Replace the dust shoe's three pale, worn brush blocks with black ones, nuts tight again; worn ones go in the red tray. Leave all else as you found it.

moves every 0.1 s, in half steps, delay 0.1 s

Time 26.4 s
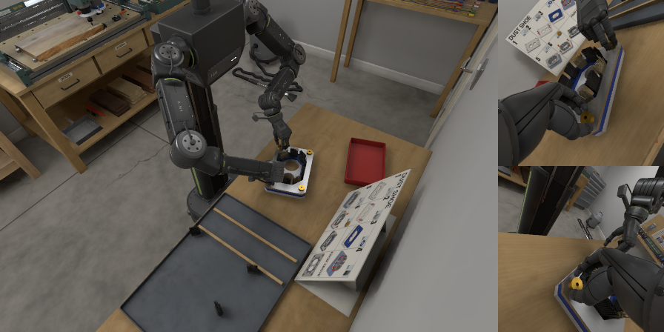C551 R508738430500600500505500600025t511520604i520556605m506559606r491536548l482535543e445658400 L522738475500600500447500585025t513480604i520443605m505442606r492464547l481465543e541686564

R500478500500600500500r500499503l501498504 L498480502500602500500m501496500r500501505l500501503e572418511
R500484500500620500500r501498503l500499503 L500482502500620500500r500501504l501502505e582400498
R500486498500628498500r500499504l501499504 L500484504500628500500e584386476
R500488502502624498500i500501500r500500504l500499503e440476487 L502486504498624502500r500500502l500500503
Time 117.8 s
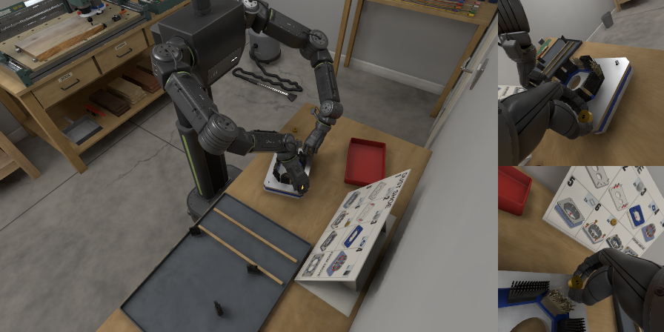C551 R538741420500600500564500423019t513521605i520554606m505553606r491534555l482532550e469652408 L553740466501600501565498576018t512477604i520446605m505446605r492467554l482467549e558664547

R498498502502408500500t501518495i499489497m499493496 L498500502500410498500i499507498l501500498
R498498502500400500500t501513497i499492498m500495498r500500498l501500498e461480471 L498500502498402498500t502486496m500506498r500500498
R498498500500398500500t501512497i499491498m500494498r500500498l501501498 L496498500496398500500t502485496i498509498m499508498r500500498l500500498
R498498500500396498500t501514496i498490496m500493497r500500498e480474482 L494498500494398500500t502484495i498510497m499508497r500500498l500500498
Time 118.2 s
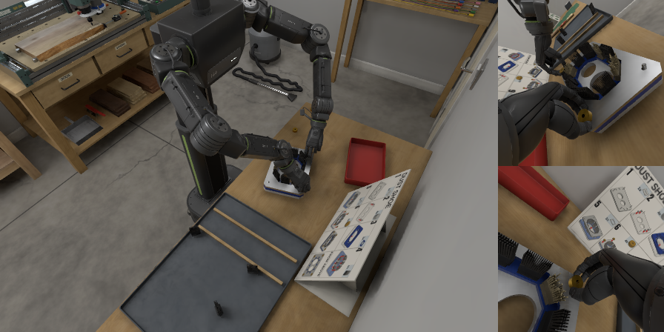C551 R538741420499600500593501463017t513524604i520554606m505553605r491534553l483533548e464648404 L553741466502600503521497598017t512476604i520446605m505446605r492467552l483467547e559661553

R498498502502394498500t501515495i498488496r500500498l500500498 L496498500494394500500r500500498
R498498502502392498500t501517495m500493497r500500498l500500498 L498498500494392498500t504483495r500500498l500499498
R500496502500392498500r500500498 L500498500496390496500r500499498
R500496500500392498500r500500498l500500498e569466539 L500498500496390496500
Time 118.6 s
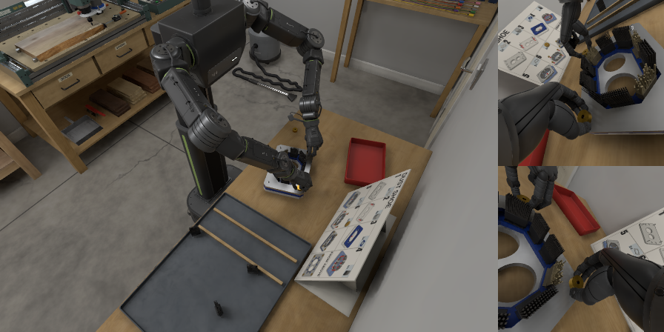C551 R538741421500600500598500519016t512523604i520552605m505552605r492534550l482533545e467641404 L552741466501600502467498594017t510476604i520447605m504446605r492467549l482467544e553672558

R498496500500392500500e555496537 L500498500496390496500
R496496500500392502500t503518494i498491497r500501498l500501498e535530529 L498498500496390496500
R494498500498406504500e520542524 L498498500498404498500t506483494r500499499l500499499
R494498498498430504500 L498498500498424498500
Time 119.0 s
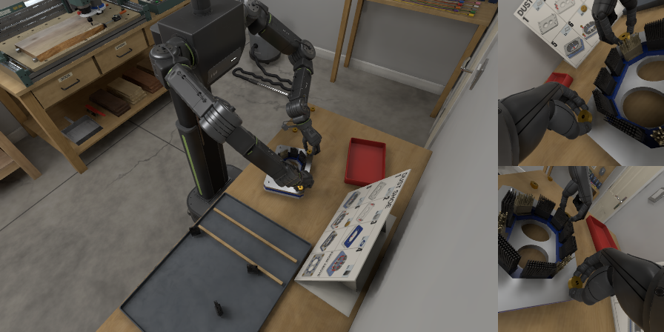C551 R538740421502600501572498569016t513522604i520552605m506551605r492535548l482534543e473642409 L552740466501600501422500562017t511476604i520447605m504447605r492466548l482466544e546682555

R494498498498456504500 L498498500500452498500
Rm499495498r500501499l500501500
R496498500500490500500t501514496m499496498 L496498502502488498500t504483495r499499499l500499500
Rt501512497i499491497m500497499
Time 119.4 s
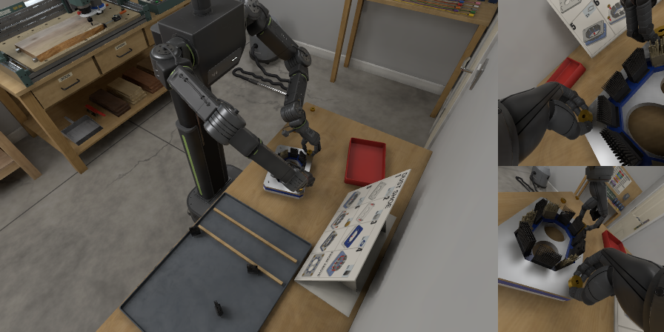C551 R538741420500600500558500582016t514523604i520553606m505552605r492536547l482535543e475645411 L553740466501600500411501545017t513476604i520447605m504447605r492465547l482465543e543685551

hold
Rt500512497
hold
hold
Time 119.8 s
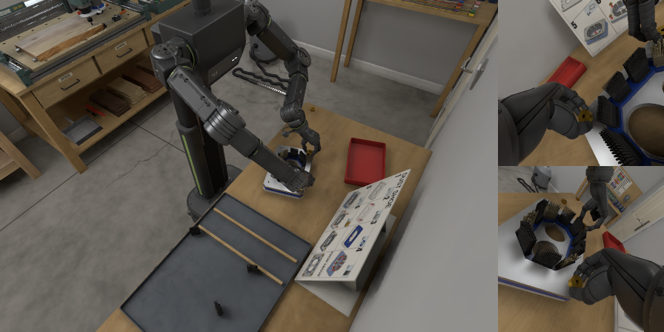C551 R538741420500600500557500582017t514523604i520553606m505552605r492536547l482535543e475645410 L553740466502600501410501544017t513476604i520446605m504447605r491464547l482464543e543685551

hold
L496498500
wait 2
Rt500508498i499493498m500498499e496510500 Lt502488497i499507498m500505498
R498498500500502500500t500502500i500498500m500499500 L496498500500502500500t500497499i500502499m500501499
R496492500500506500500t500499500i500501500m500501500 L496492500500506500500t500501500i500499500m500499500
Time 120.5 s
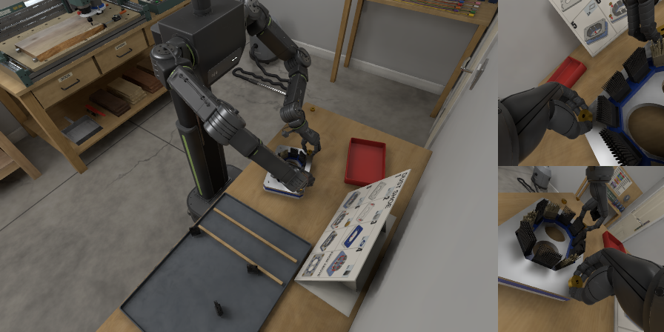C551 R538741420500600500558500582017t513523604i520554606m505552605r492536547l482535543e474645410 L552740466501600501410501544017t513476604i520446605m504446605r491464547l482464543e543685551

R496484500500512500500t500499500i500501500m500501500 L496484500500514500500t500501500i500499500m500499500
R496476500500526500500t500498500i500502500m500502500 L496476500500526500500t500502500i500499500m500499500
R498472502500544500500t500498500i500502500m500502500 L498472500500544500500t500503500i500498500m500498500e532468523
R498474502500580500500t500495500i499507500m500507500r500500501l500500501 L498476502502580502500i500497500m500498500e547448539
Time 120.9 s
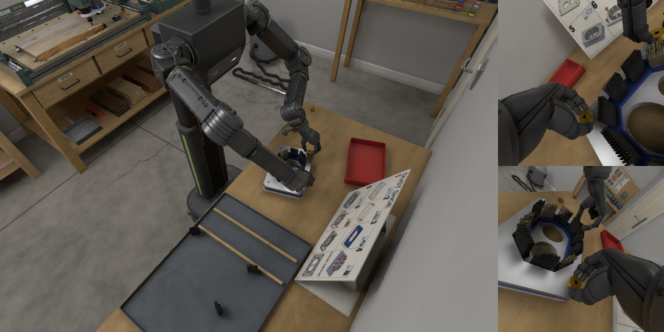C551 R538739420500600500564500577022t513521605i521556606m505555605r492536547l482535543e472642408 L552738466501600501414501552021t513478604i521444605m504444605r491464547l482464543e545683553

R498480504500614500500t500497500i499505499l501498502 L500480502502614502500m500497500r500502502l500500502e559426545
R496484502500642500500r500498505l501497503 L500486504502642502500t500501500i499498500m501498500r500502505l501502504e567406539
R496488502500652498500t499500500r500499503l500499503e492474492 L500488504500652504500r500501505l501503504
R492494500500648500500l500500503e484514490 L502492504500646504500l500502504
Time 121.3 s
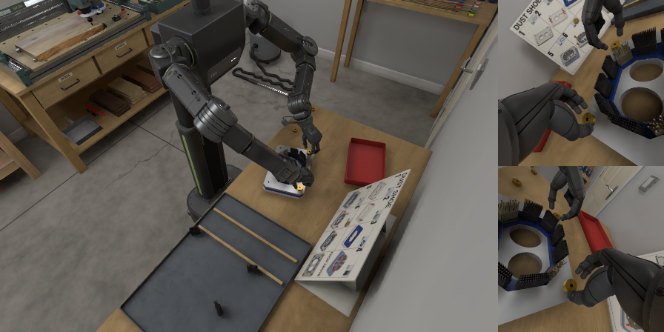C551 R538735421500600501596500529031t513518605i520561605m505561605r492534550l482533545e470634405 L551736466502600503458498591027t513480604i520441606m505441605r491466550l482466546e554671558

R490500500500636500500r500500502l500499502e472558489 L506492502498634504500r500500502l500500502
R488506498500628504500l501499502e472588497 L512496500498624502500r500500502l500500501e529440451
R488510498500628504500e490596512 L510498496496624502500l500500501
R490514498500626504500r500500502l500500501e519584532 L506504496496624504500r500500502
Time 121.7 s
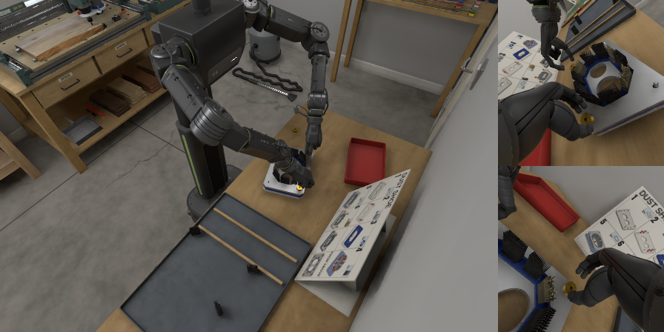C551 R538735420501600500590499457031t512518605i520561605m505561605r492534553l482532548e466643404 L552736467502600504529495596027t513480604i520440606m505441605r491466554l482467548e560659553

R492520502500598502500e529562535 L498510496494598506500l501500501
R494524504r500500502 L496516498
R496524504l500501501 L496520498496528502500
R498518502498510500500t500503500i500499500m500497500 L496516500t500499500i500503500m500502500
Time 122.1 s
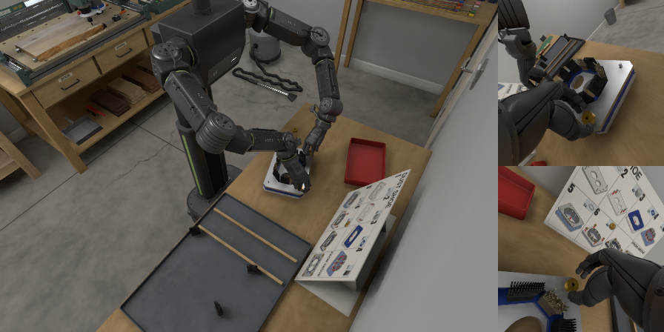C551 R537738420500600501559501419031t512518605i520561605m505561605r492534555l482532549e469651408 L553738466501600501570499571027t513480604i520440606m505441605r491466555l482467550e558663546

R498512502t500506500i500496500m500495500 L496510500t500496500i500506500m500505500
Rm500495500 L496506500
Rt500505500i500496500m500495500 Li500506499m500505500
R500500500500498500500t500499500i500496500m500495500 L496500500500498500500t500502500i500506500m500499500
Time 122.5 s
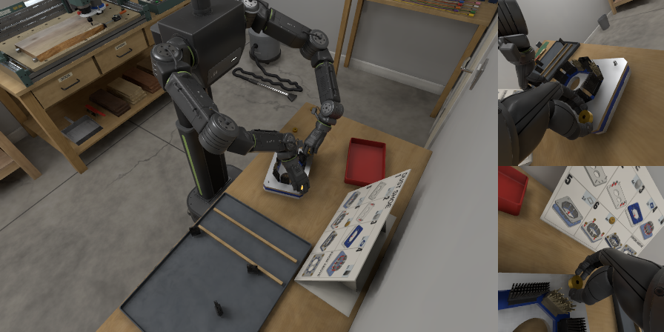C551 R537740420500600500557500418022t512522605i520558605m505556605r492534555l482533550e470653409 L552740466502600501572499569020t513478604i520445606m505445605r491466555l482467550e557664545

R500498500500488500500t500499500i500496500m500494500 L498500500500488500500t500499500i500501500m500501500
R498498500500472500500i500496500m500500499 L498500500500472500500t501491498i499503499m500504498r500500499l500500499
R498498502500446498500i500495500m500501499 L498500502500448500500t501486497i499504498m500506498r500500497l500500498
R498498502500424498500t500503499i501500500m500498499e474474474 L500500502500424498500i499505498
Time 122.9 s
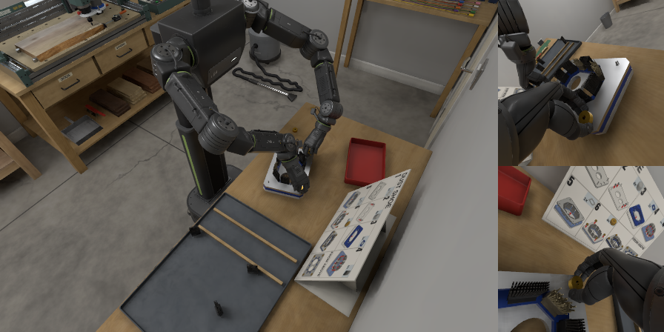C551 R538740420500600500563500422021t513521605i520554605m505554606r492534555l482533550e468652408 L552740466501600501566498575019t513478604i520447605m505446605r491466555l482467549e558663547

R498500502500408500500t500510498i500498499m500494499e463476471 L498500502500408498500t501486496i499506498l501500498
R496500500500400500500t501516496i499495498m500491498r500500497l501500498 L496500502498400500500t502485496i499508498m499508497r500500498l501500498
R498500500500396500500t501519494i498491497m499490496e474478478 L494498502496398500500t502485495i499509497r500500498
R498498500500394500500l501500498 L494498500494396500500m499509496r500500498l500500498
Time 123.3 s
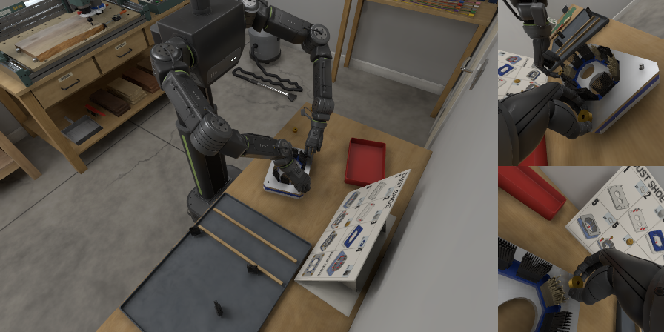C551 R537740420500600500591500459017t514523605i520554605m505552605r492534554l482533549e463648404 L552740466502600503525497597017t512476604i520447605m505446605r492466552l483467546e559660553

R500498502502392500500r500500498l500500498 L496498500494394498500r500500498l500500498
R500498502502392498500t499517494r500500498 L498498500494392498500
R500496500502392496500r500500498l500500498e565448533 L502498500494390496500i498506498r500499498l500499498
R500496498500392498500 L502498500496390496500
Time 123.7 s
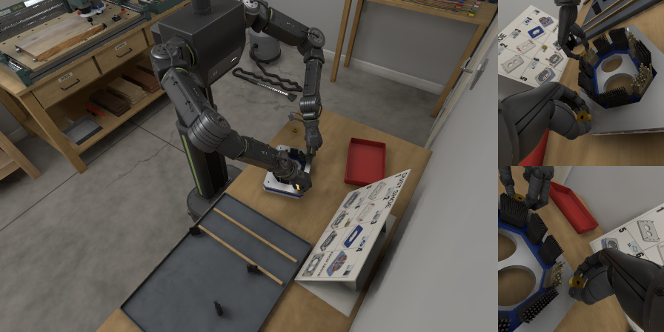C551 R538741421500600500599500515016t513523604i519553605m504551605r492534551l482533547e468640405 L552740466500600502471498596016t511476604i520449605m504445605r492467549l482467544e553672558

R498496498500392500500r500500498l500501498 L502498500496390496500e449568471
R498496500498392502500m501494498r500500498e533532529 L500498502498392496500
R496498498498410504500 L500498502498408496500t504485496r500499499l500499500
R494498498498432504500t499518494r500501498l500501498e508546516 L500498502500430498500
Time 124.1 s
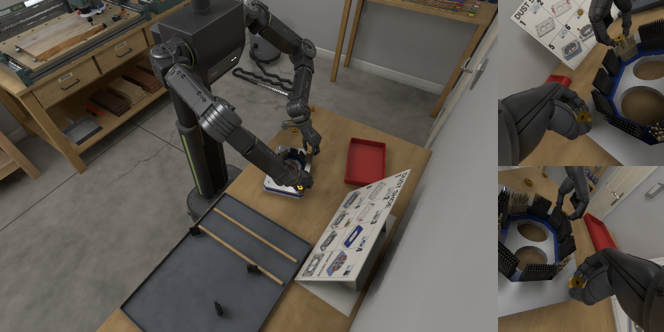C551 R538740421502600501575498566016t514523604i520553605m505551605r492534549l482534544e474642409 L552740466501600501424500565016t512476604i519448605m504446605r492466548l482466543e546681554

R494498498498460502500 L498498502500456498500
Rt499517495m500492496
Rt499512497i499493498m500493497r499501499 Lt502486496i499506498m501508497r500499499
Rt499512497 Lt501490497i500505499m501506498l500500499
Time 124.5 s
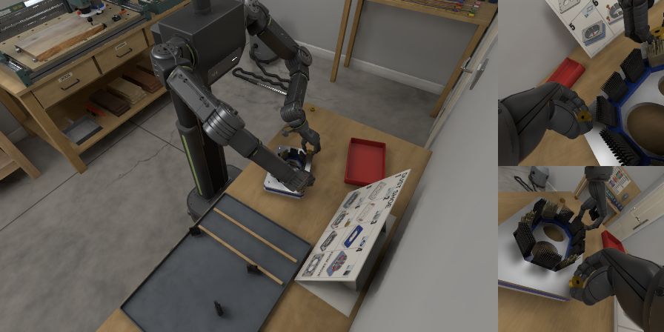C551 R538740420500600500558500581016t513524604i520554605m506553605r492535547l482535543e474645410 L552740466501600501411501545016t513476604i519448605m504446605r492465547l482465543e543684551

Rt499514496i499491497m499491496
Rt500516495m499490496r500501500
Rt500514496i499492498m500492497 Lt500492498i499504499m500506498
Rt500506499i499497499m500497499 Lt500497499i499502499m500502499
Rt500499500i499500500m501500500r500499500 Lt500501500i500499500m500499500
R496494498500504500500t500499500i500501500m500501500 L498494500500506500500t500501500i500499500m500499500
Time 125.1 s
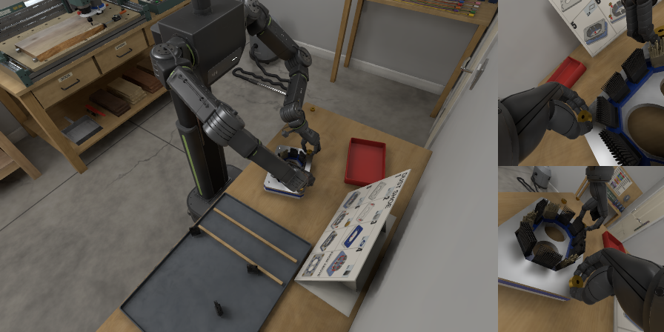C551 R538740420501600500558500582018t513523604i520555605m505554606r492536547l482535543e474646410 L552740466501600501410501544019t513477604i520447605m505445605r492464547l482465542e543684551

R496486500500510500500t500498500i500501500m500501500e490494490 L498486500500512500500t500502500i500498500m500498500
R496480500500524502500t500497500i500502500m500502500e476486480 L498478500500524500500t500502500i500498500m500498500
R496474500500540500500t500495500i500504500m500504499e469476473 L498474500500538500500t500503500i500497500m500497500
R498474502500572500500i500505500m500506499r500498502l500499501e463462469 L498476502502572500500t500502500i500495500r500500501l500500501
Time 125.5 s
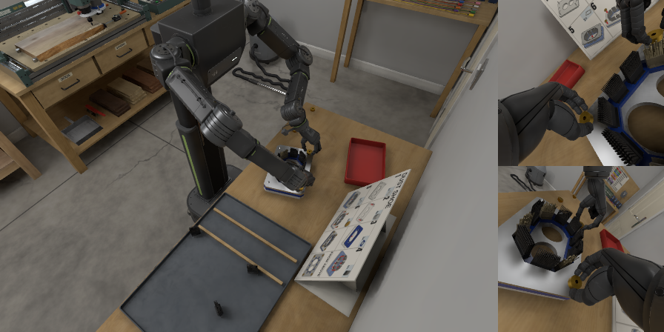C551 R538738420500600500565500576025t512520604i520558606m505557606r492535547l482535543e471643407 L552738466501600501415501553024t513479604i520444605m505442605r492464547l482465542e545682552

R500476504500608498500i500503500r500499505l500498504 L498480504502608502500r500502505l501501504
R502480506502636498500m500502500l500499503 L498484506502638502500r500501504l500501503
R502484504502652498500r500500503l501499505e522442510 L500488508500652504500r500502504l501501505e568392523
R496492500500648498500r500501503e516474510 L502490508498648504500r500501504l500500503
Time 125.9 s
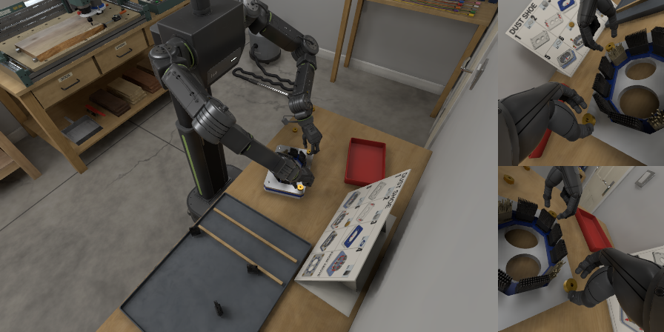C551 R539735421501600501597499523031t512518604i520561606m505561605r492534552l482533547e470634405 L551736466501600503464497593027t513480604i520440605m505441605r492466551l482466546e553672559

R490500496498638502500l501500503e498522500 L506492506498634504500r500501504e555394467
R486506496498626504500r500500502e482562494 L510494500498622502500r500500503l500500501
R486510498500622504500l500500501e480596500 L510498496498618502500l500500501
R488514500500624504500r500500501e496596516 L504502494496622502500
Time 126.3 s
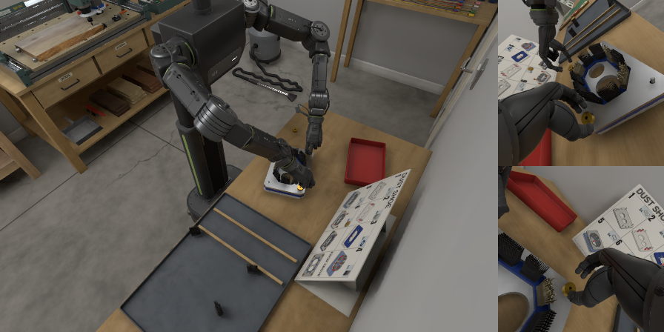C551 R539735420502600500589498454031t512518604i520561606m505561605r492534554l482533550e469639405 L552736467503600504532496595027t513480604i520440605m505441605r492466555l482466549e560659553

R490518500500606504500r500500501 L498506496496606504500l500501501
R492524502500572502500 L494516498496572506500
R494526504500536502500 L496518500
R496524504 L498520500
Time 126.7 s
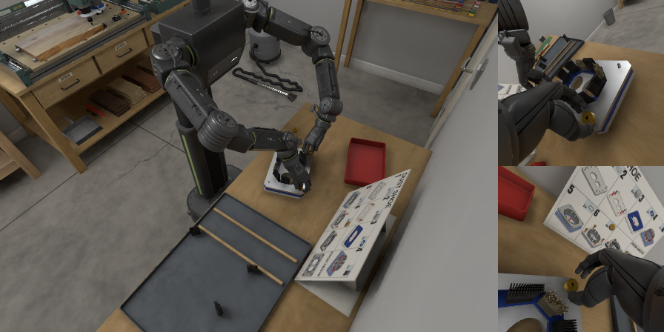C551 R538738420500600500559500419031t512518604i520561606m505561605r492534555l482533550e470650408 L552738467501600501571498571027t513480604i520440605m505441605r492466555l482467550e558662546

R496516502t500505500i500494500m500495500 L496514500t500497501i500505500m500505500
hold
Ri500494500m500495500 Lt500496500i500505500m500505500
Rt500504500i500494500m500495500 L498500500t500499500i500505500m500505500
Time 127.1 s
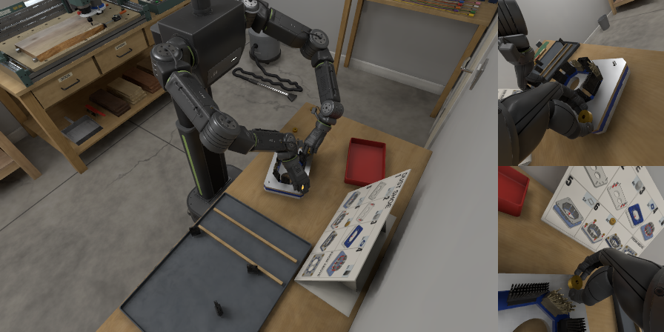C551 R538740420500600500558500418022t513521604i520556606m505556605r492534555l482533550e470652409 L552740466501600501572498569021t513479605i520445605m505445606r492466555l482467550e558663545

R498500500500492500500t500499500i500494500m500495500 L498500500500494500500i500505500m500501500
R498500500500480500500i500499499m500495500 L498500500500480500500t500498499i499501499m500501499
R498500502500458500500t500505499i499496499m500498499 L498500500500458498500t500490498i499503499m500504498r500500499
R498500502500432500500t501514497i499493498m500497498r500500498l500500498 L498500502498432498500t501484496i499505498m500507497r500500497l501500498
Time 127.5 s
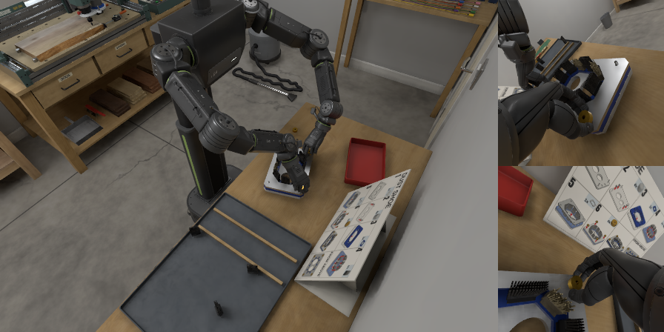C551 R538740420500600500565500424020t513521604i520554606m505553606r492534555l482533550e469651408 L552740466501600502566498575019t513478604i520447605m505446605r492466555l482467550e558663547

R498498502500412500500t502520494i498490497m499494496 L498498502498412498500t501486497
R498498502500400500500t501513497i499492498m500496498r500500498l501500498e461480471 L498498502498400498500t502486496i499506498
R498498500500396500500t501513496i498492497m500495498r500500498l501501498e466482475 L496498500496396500500t502486496i498507498m499509497r500500498l501500498
R498498500500394498500t501514496i498490497m500494498r500500498 L494498498494396500500t502484495i498509497m499510496r500500498
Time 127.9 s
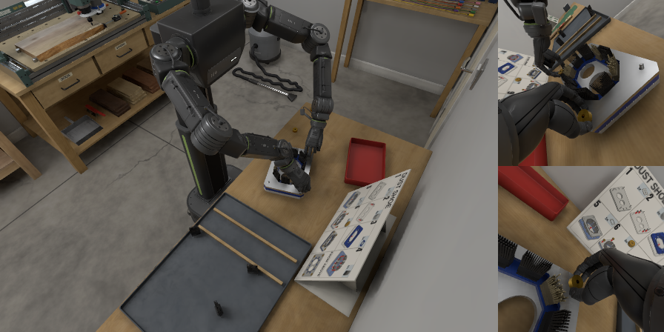C551 R538741420499600500593501463017t513524604i520554606m505553605r492534553l483533547e464648404 L552740466502600503523496597017t513476604i520447605m506446605r492466552l483467547e560660552

R498498502502394498500t501516495i498489496r500500498l500500498 L496498498494394500500r500500498l500500498
R498498502502394498500t501517495m500493498r500500498l500500498 L498498500494392498500r500500498l500500498
R500496502500394498500r500500498 L500496500494390496500t504483495i499507498r500500498
R500496500500394498500r500500498l500500498e565466537 L502496500496390496500
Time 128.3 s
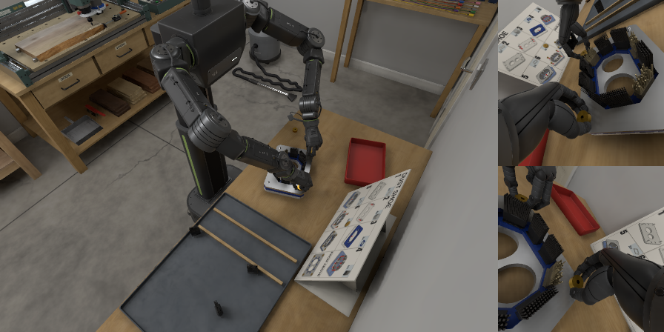C551 R538741420500600500598500518016t512524604i520553605m505552605r492534550l482533545e467641404 L552740466500600502469498595016t511476604i520448605m505446605r492467550l483467545e554671558

R498496500500394500500e551494535 L502496500496390496500r499499498l500499499
R496496500500392502500m500495497r500501498l500501499e533526529 L500498500498390496500
R494498500498404504500 L500498500498402496500
R494498498498426504500e514546520 L498498502498422498500
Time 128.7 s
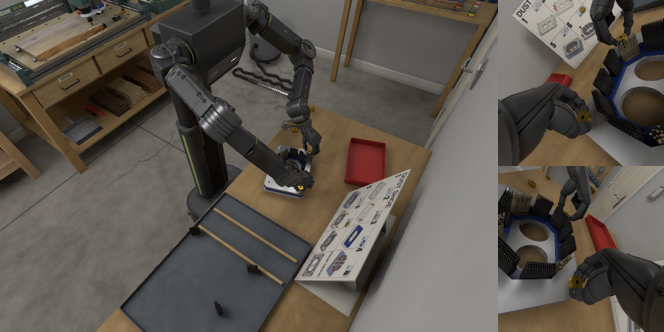C551 R539740421502600501573498568017t513523604i520553605m505552605r492535548l482534544e473642409 L552740466501600501423500563016t512476604i520449605m505446605r491466548l482466544e546681554

R494498498498452504500 L498498502500448498500t504483494i499506498r500499499l500499499
hold
R494498500r499501499l500501499
Rt500514496m499494498 Lt502489497i499504499m500507498r500499499
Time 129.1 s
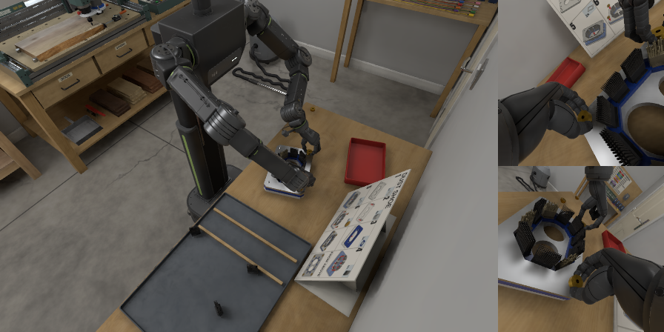C551 R538740420500600500557500582016t513524604i520554606m505553605r492535548l482535543e475645410 L552740466501600501411500545016t514476604i520448605m505446605r492465547l482465543e543685551

Rt501516495m499493498
Lt501489497r500499500
Rm500493497 Li499505498
Rt501508498i499494499m500496499 Lt500494498i499503499m500504498
Rt500499500i500499500m501500500 Lt500499500i500500501m499500500
R496494500500506498500i500501500m500501500e492502494 L496494502500504500500t500501500i500499500m500499500
R496488500500510498500t500498500i500501500m500501500e486498488 L496488502500508500500t500501500i500498500m500498500
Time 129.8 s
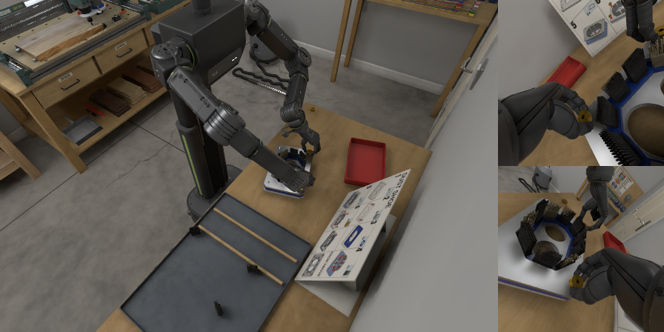C551 R538740420500600500557500582020t512523604i520556606m505554605r491536547l482535543e474645410 L552740466501600501411500545020t513478604i520446606m505445606r492464547l482465543e543685551

R496482500500520500500t500498500i500502500m500502500e480490482 L498482500500520500500t500502500i500498500m500498500
R498474500500534500500t500497500i500502499m500502499e470482475 L498474500500532500500t500503500i500497500m500498500
R498474502500562500500t500495500i500505499m500506499r500500502l500499503e467466471 L498474500500562500500i500497500m500497500
R500476504500598500500t500496500m500505500r500499503l500499502 L498478502500598502500i500496500r500502503l500501501
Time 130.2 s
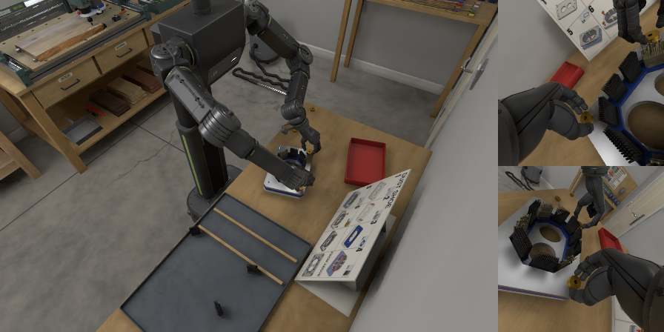C551 R538738420499600500570501572026t512520604i520559605m505558605r491536548l482535543e470642407 L552737466501600501418500558025t513480604i520443606m505442606r492464547l482465543e546682553

R502478506502628498500i500502500r500498506l501498505 L498484504502630502500r500501503l500502505
R502484506502648496500l500500503e518436506 L498488506502650504500t499501500r500502504l500501504e569398529
R498490502500650498500r500500503e518466510 L500490506500652504500m500500499r500501505
R492498496498642500500r500500502l500500501e502512502 L504490504498640504500l501500501
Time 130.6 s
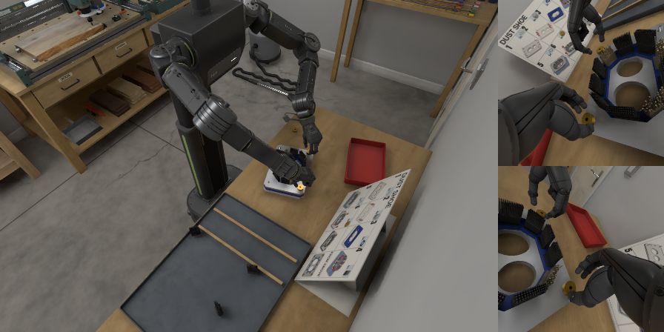C551 R540735421502600501600498509031t512517604i520561605m505561605r491534553l481534548e471633406 L551736466501600504478496598028t513481604i520440606m505441606r492467552l482467547e555669559

R486504494498632504500l500500501e484552494 L510492502496628502500r500499503l501500501
R486510496500626504500r500500502e480590498 L510496498496622502500r500500502l500500501
R486512498500628504500l500500501e494598514 L508502496496626502500r500500501l500500501
R488518500500612504500 L502506494496612504500l500500501
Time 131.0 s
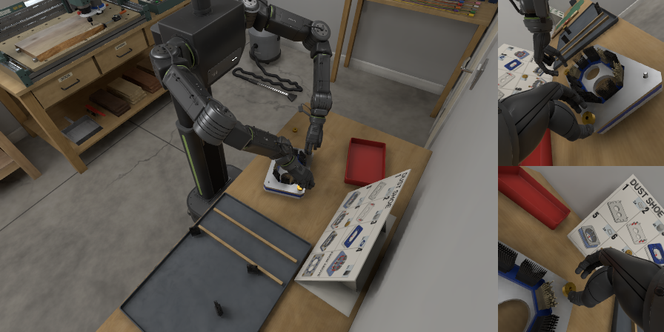C551 R539735420502600500582499443031t512517604i520561605m505561605r491534555l481534549e468642405 L553736467503600504544495590028t513481604i520440606m505441605r492466555l482467548e560659552

R490524502500578504500 L496514496496580506500l500500501
R494526504 L494518498l500500501
R496524504l501499500 L496520500
R496516502t500505500i500495500m500495500l501499501 L496514500t500495500i500506499m500504500
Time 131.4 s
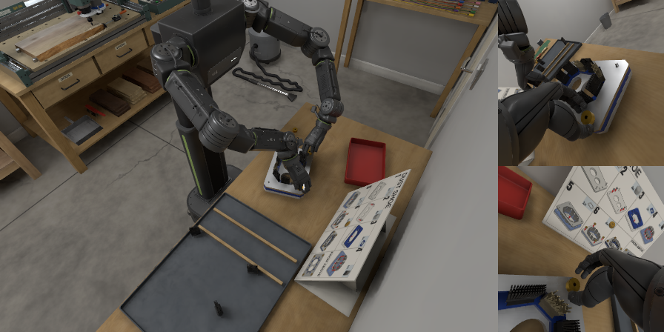C551 R538739420500600500559500419031t512517604i520561605m505561605r491534556l482534549e470650409 L552739466501600501572498570028t513481604i520440606m505441605r492466555l482467549e558663546

L496508500
Rt500505500i500495500m500495500 Li500506500m500504500
Rt500504500i500495500m501495500 Lt500501500i500504500m500504500
R500500500500494500500t500499500i500495500m501495500 L496500500500494500500i500499500m500504500
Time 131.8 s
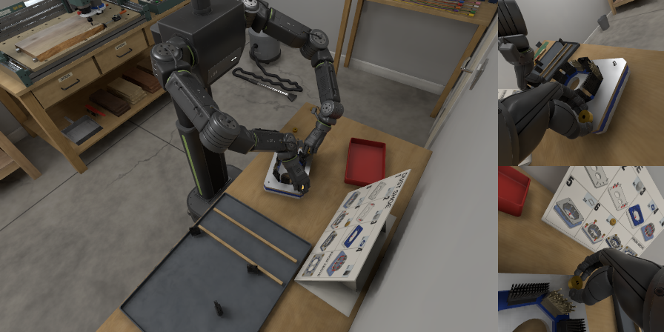C551 R538740420500600500558500419021t512522605i520555605m505555605r491534556l482533550e470651409 L552740466501600501572499569020t513479605i520446606m505445605r492466555l482467550e557663545

R500500500500482500500i500499500m500495500 L498500500500482500500t501494498i499502499m500501499
R498500500500460500500t501506499i499497499m500498499 L498500500500460498500t501486497i499505499m500503499r500500498l501500498
R498500502500434500500t501515496i499495498m499496497r500500497l500500498 L498498502500434498500t501485496i499506498m500503498
R496498502500414498500t501516496i499494498 L498498502498414498500t501489498i499505499m500503499r500500497
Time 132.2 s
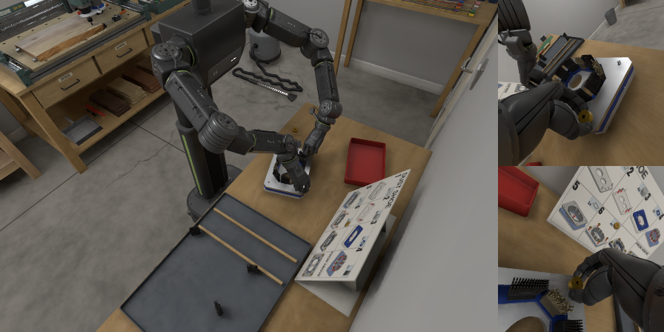C551 R538740420499600500571500429018t513522604i520553605m505553605r491534555l482533550e468650407 L552740466502600502560497580018t512477604i520447605m505446605r492466554l482467548e558662548

R498498500500404498500m500495498l501500498 L496498500498404498500t503489497i499506498m500504498l500500498
R498498500500400500500t501516495i499493498m500494498r500500498l501501498e461480473 L494498500496400500500t504487497i499508498m500506498r500500498
R498498498500396500500t501517494i498492497m500493497r500500498 L492498498496398500500t503486496i498509497m500507497r500500498l500500498
R498498500500394500500t500517495r500500498l500500498 L494498498494396500500t504484495i498509497r500500498
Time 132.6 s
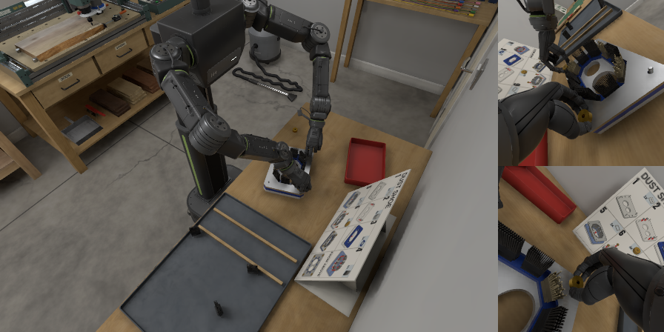C551 R538741421499600500597501474017t514524604i520553605m505553605r491534552l482534547e463647403 L552740466502600503512497599017t511476604i520447605m505446605r492467551l482467546e559661554

R498498500502394498500r500500498l500500498 L496498498494392498500r500500498l500499498
R500496498502394498500i499492498r500500498 L500496498494390496500t506484495r500500498
R500494496502394498500e563462535 L500498498496388496500r500499498l500499498
R500494496500394498500r500501498l500501498 L500498498496390496500
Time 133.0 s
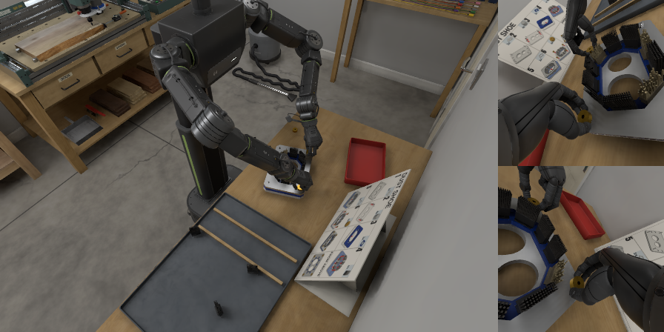C551 R538740421501600500596499529017t513523604i520552605m505553604r492534550l482534545e470639406 L552740466501600502458498591017t510476604i520447605m506446604r492466549l482466544e552673558

R498496498500394500500e535520529 L500498498496390496500
R494498498498402502500e522540524 L500498498496398496500
R494498498498422504500 L498498500498418498500t506483495m499506498r499499499
R494498498498446504500t500518494i499493498r500501499e508538516 L498498500500444498500
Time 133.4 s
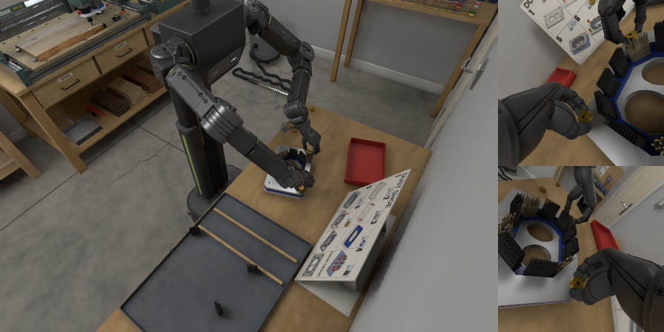C551 R538740421501600501568499573017t513523604i520552605m505553605r492535548l482535543e474643409 L552740466501600500417500556017t511477604i520447605m505447604r492466548l482465543e545683553

R496498498498470502500 L496498500500468498500
hold
hold
R496498500500498500500
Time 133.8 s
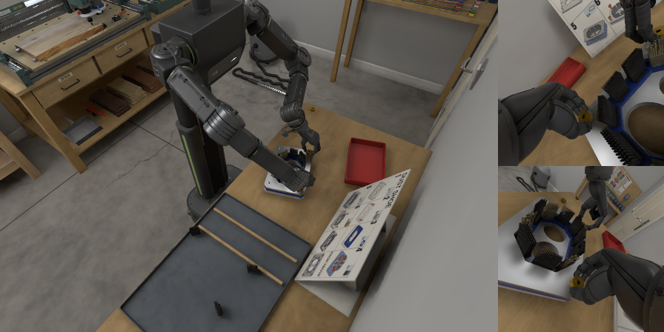C551 R538740420500600500558500582016t513524604i520553605m505554605r492536547l482535543e474646410 L552740466501600500410501544017t512476604i520447605m505447605r491465547l482465543e543685551

Rt499516495i499492497m500492497r500501499
hold
hold
hold
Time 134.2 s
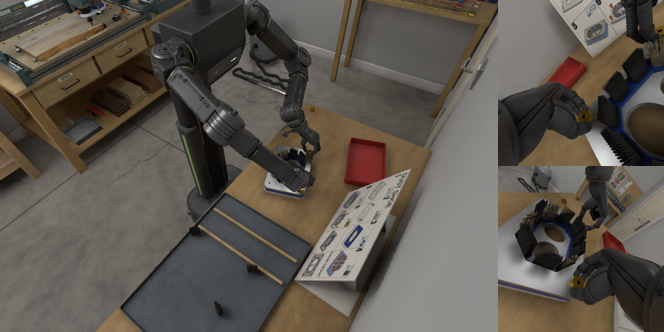C551 R538740420500600500557500582016t512524604i520552605m505554605r492536547l482535543e474646410 L552740466502600500410501544017t512476604i520447605m505447605r491465547l482465543e543685551

hold
hold
R496498498
hold
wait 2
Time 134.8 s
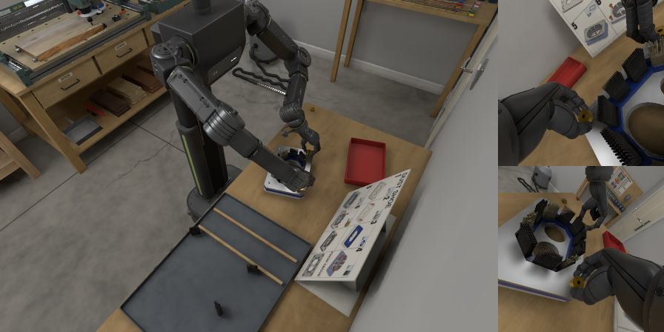C551 R538740420500600500557500582016t512524604i521553605m505554605r492536547l482535543e474646410 L552740466502600500410501544017t512476604i520446605m505447605r491465547l482465543e543685551

Rt500510497i499495498m500495498 L498498500t503490498i499506499m500504499r500499500
R496496500500502500500t500502500i500499500m500499500 L498498500502502500500t500498500i500501500m500501500r500499500
R496490500500506500500t500499500i500501500m500501500 L498492500500506500500t500501500i500499500m500499500r500501500
R496484500500514500500t500498500i500501500m500501500 L498486500500514500500t500501500m500499500r500501500
R496476500500526500500t500498500i500501500m500501500 L498478500500526500500t500502500i500498500m500498500
